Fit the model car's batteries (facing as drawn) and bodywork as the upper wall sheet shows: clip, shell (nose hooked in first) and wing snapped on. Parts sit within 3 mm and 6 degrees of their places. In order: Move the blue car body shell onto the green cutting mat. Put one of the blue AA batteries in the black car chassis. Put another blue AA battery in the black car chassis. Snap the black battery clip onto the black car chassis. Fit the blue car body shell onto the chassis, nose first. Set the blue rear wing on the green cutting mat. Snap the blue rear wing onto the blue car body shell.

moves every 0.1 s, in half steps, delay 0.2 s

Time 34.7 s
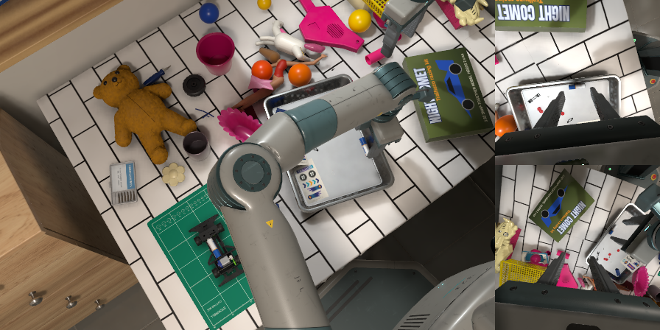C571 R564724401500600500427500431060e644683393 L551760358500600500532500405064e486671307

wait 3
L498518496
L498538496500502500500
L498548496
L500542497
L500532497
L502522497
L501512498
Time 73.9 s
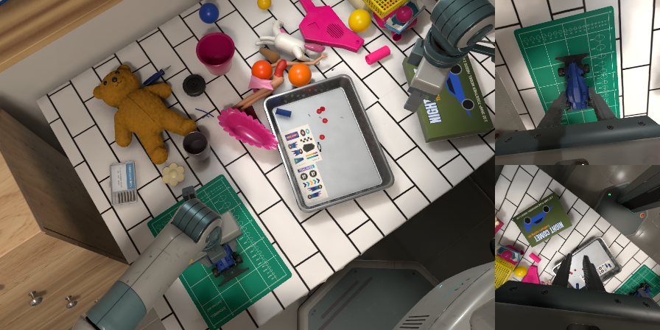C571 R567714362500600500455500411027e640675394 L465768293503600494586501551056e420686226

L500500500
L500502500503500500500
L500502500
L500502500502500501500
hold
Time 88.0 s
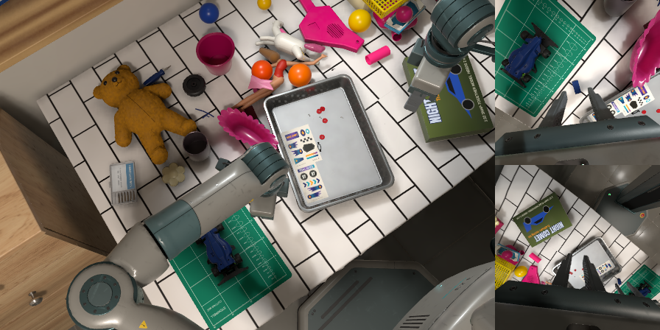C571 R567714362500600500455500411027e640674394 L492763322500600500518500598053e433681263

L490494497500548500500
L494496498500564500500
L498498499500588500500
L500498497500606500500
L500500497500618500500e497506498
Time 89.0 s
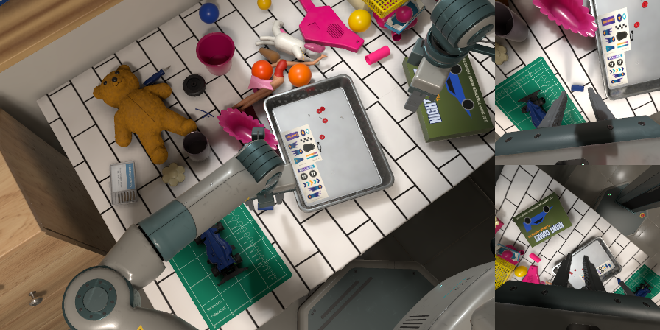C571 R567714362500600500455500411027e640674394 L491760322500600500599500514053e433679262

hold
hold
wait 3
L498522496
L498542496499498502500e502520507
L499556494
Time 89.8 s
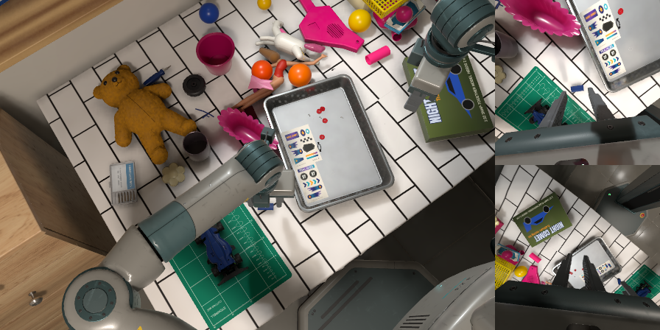C571 R567714362500600500455500411027e640674394 L491760322500600500600500497053e432680261

L500550497
L500538497
L500526497
L500514497
hold
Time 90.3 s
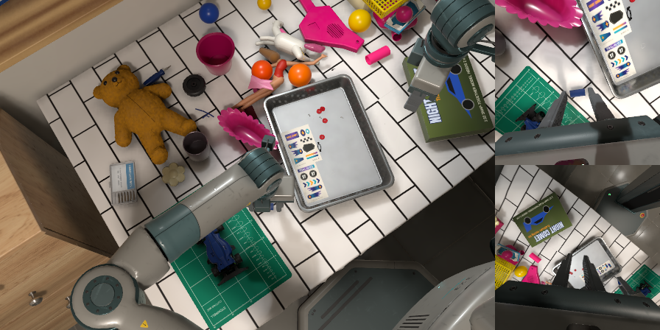C571 R567714362500600500455500411027e640675394 L491771322500600499600500498053e433685263

hold
hold
L501498498500500500460
L501498498500500500460
L501498498500500500462
hold
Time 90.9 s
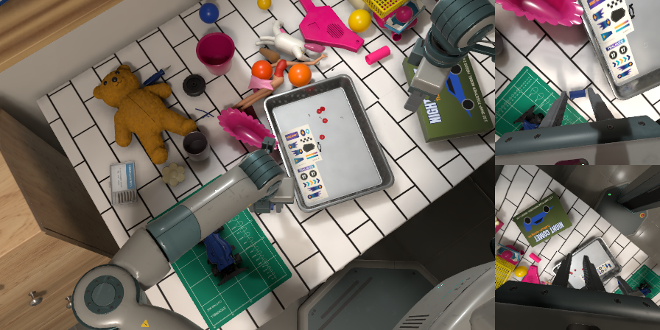C571 R567714362500600500455500411027e640675394 L491772322500600499600500498038e433687263

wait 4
L500474497
L498448496
L491422485502490501500
L480414470500478500500
L462434438500466500500
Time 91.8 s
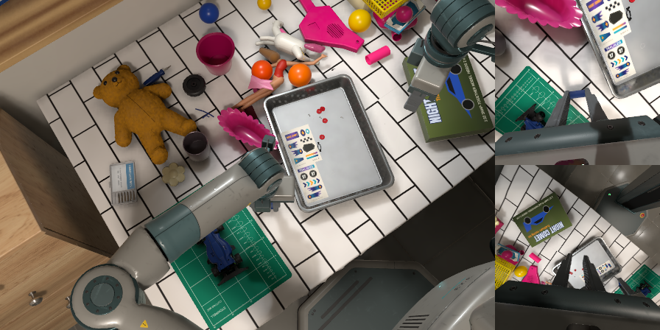C571 R567714362500600500455500411027e640675394 L491769322500600499600500498037e433685262

L444464412500458500500e456474400
L432490392500456500500e452492379
L428500387498454499500e456496370
L431504389498456499500
L439506400497460500500
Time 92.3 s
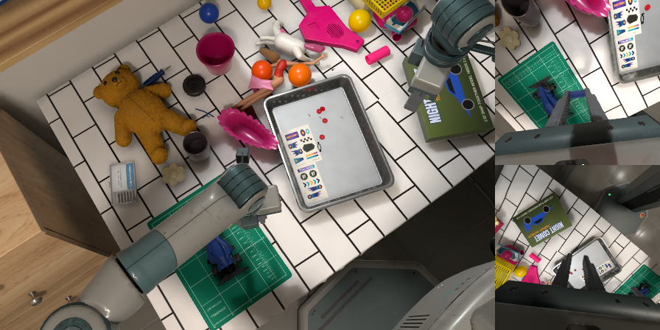C571 R567714362500600500455500411027e640674394 L481757308499600501597501523037e425677246

L453518423497468500500
L469528448499476502500
L485524473499486502500
hold
hold
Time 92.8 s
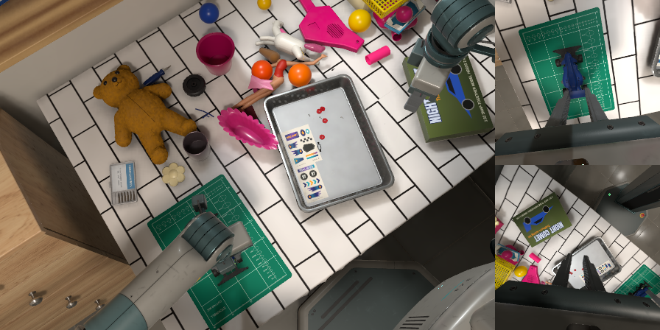C571 R567714361500600500455500411027e640675394 L469760288500600500587500550037e419679221

hold
hold
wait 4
L500500500
hold
L500500500
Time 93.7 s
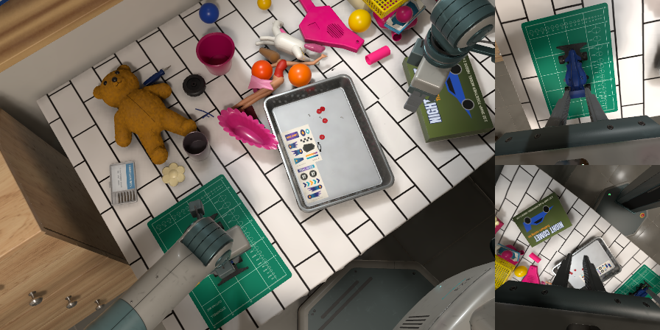C571 R567714362500600500455500411027e640675394 L468762287499600499585501552037e419680220

hold
hold
L501506498501500498500
L500514500
L500514500
L500510500
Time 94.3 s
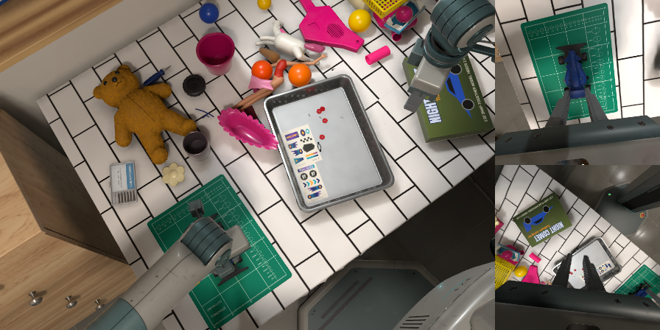C571 R567714362500600500455500411027e640675394 L468762288500600500586500552037e419680220

L501506498
L501504498
L501506498
L501506498
L501510498
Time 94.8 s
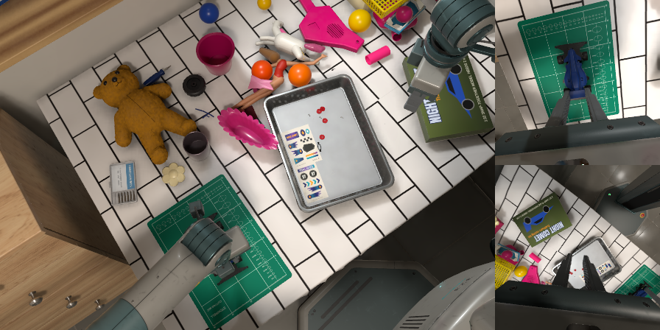C571 R567714362500600500455500411027e640675394 L468765288500600500586500552037e419682220

L502512497
L501514496
L501514496
L501516496
L501514496
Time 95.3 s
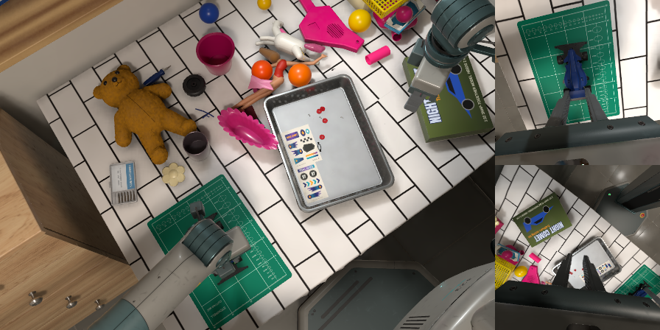C571 R567714361500600500455500411027e640675394 L468765288500600500586500552037e419683221

L501506496
L501498496
L501494496
L502492497
L501492498
L501492498
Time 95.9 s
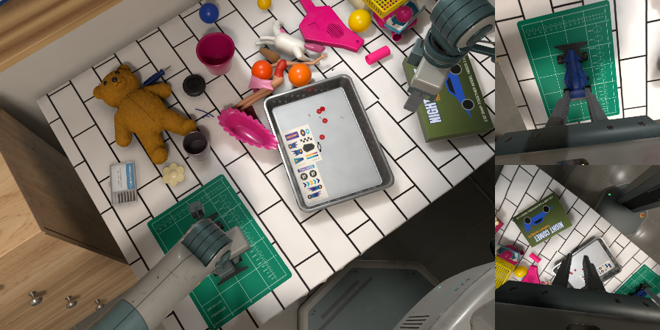C571 R566714362500600500455500411027e640675394 L468765288500600500586500552037e419683220

hold
hold
hold
hold
hold
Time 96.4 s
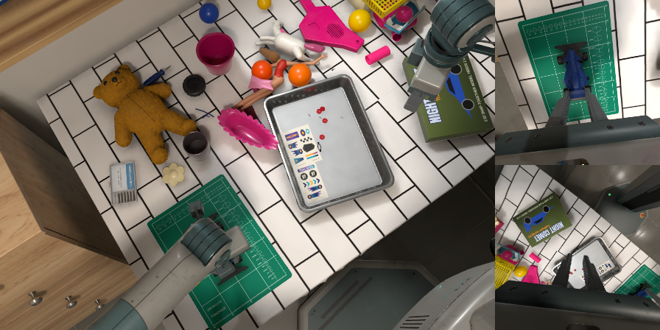C571 R566714362500600500455500411027e640675394 L468764288500600500586500552037e419682220

hold
hold
hold
hold
L501500498
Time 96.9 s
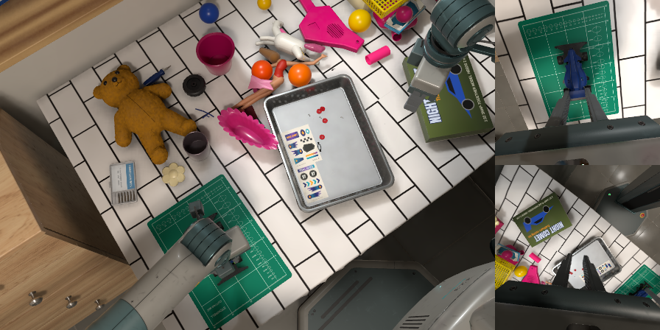C571 R566714362500600500455500411027e640675394 L468764288500600500586500552037e419682220

L501502498
L501504498
L501504498
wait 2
L501500498
hold
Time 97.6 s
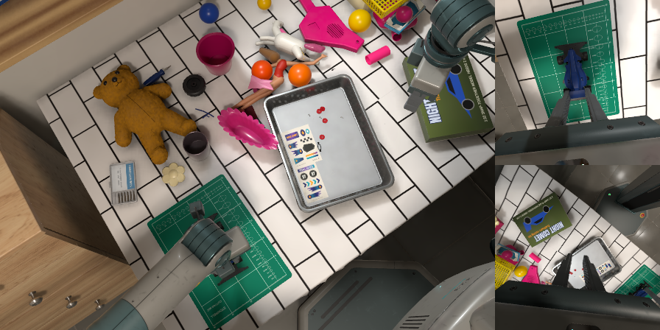C571 R567714362500600500455500411027e640675394 L468765288500600500586500552037e419683220

hold
L500500497500500500512
hold
hold
hold
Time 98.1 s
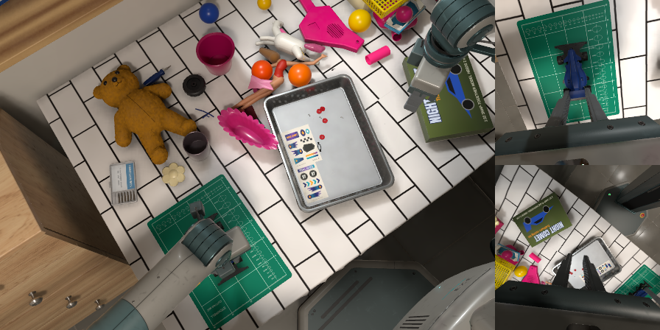C571 R567714362500600500455500411027e640675394 L468765288500600500586500552037e419683220

L501486498e500486500
L501466498
L500440500
L500420500
L501408498
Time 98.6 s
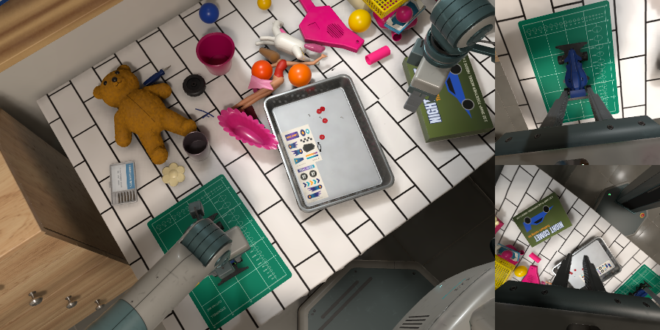C571 R566714362500600500455500411027e640674394 L468763288500600500586500552049e419681220

L501404498e506444489
L501412498500500500500e508448493
L501426498e506456492
L501448498
L501472498
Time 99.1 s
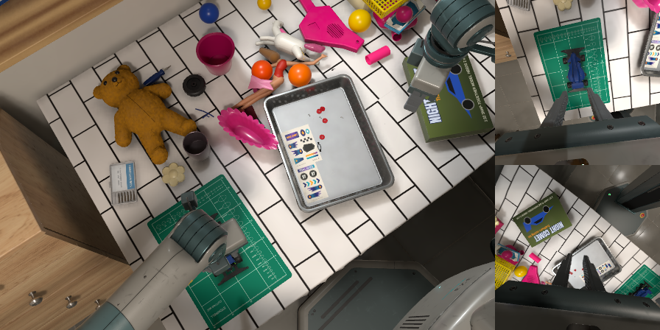C571 R567714362500600500455500411027e640675394 L468744288500600500585500552049e420670218

hold
hold
hold
hold
hold
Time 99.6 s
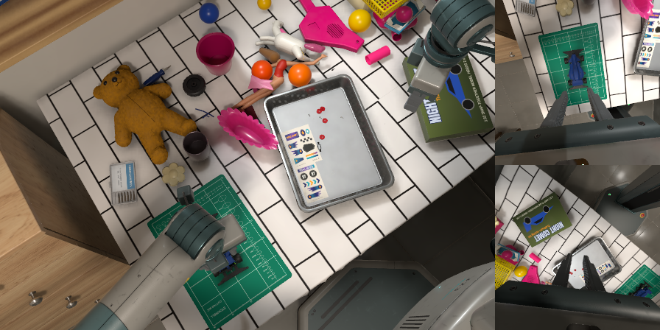C571 R566714362500600500455500411027e640675394 L468738288500600500585500552049e421666217

hold
hold
hold
hold
hold
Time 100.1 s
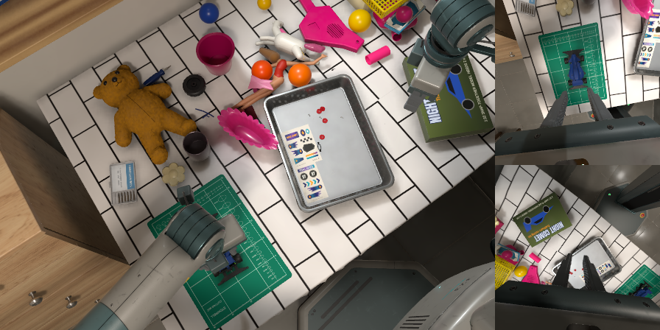C571 R566714362500600500455500411027e640674394 L468738288500600500585500552049e421666217

done
